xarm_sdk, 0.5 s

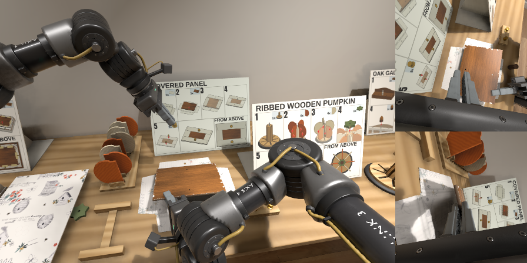R 427 145 74, 76 60 -26, 26 8 96, 5. L 586 165 239, 15 -48 -87, -96 -30 0, 6. Base. Camera 136 13 564, 78 12 -62, 15 -99 0
right.set_servo_cartesian([426.6, 145.3, 73.7, 105.0, -5.7, 126.7])
right.set_gripper_position(40)
left.set_servo_cartesian([585.8, 164.7, 239.4, -180.0, -30.0, -72.8])
left.set_gripper_position(44)
base.move(0.0, 0.0, 0.0)

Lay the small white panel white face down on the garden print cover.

right.set_servo_cartesian([430.9, 146.6, 48.1, 105.1, -5.3, 127.2])
right.set_gripper_position(1)
left.set_servo_cartesian([585.6, 164.8, 239.4, -180.0, -30.0, -72.8])
left.set_gripper_position(61)
base.move(0.1, 0.0, 0.0)
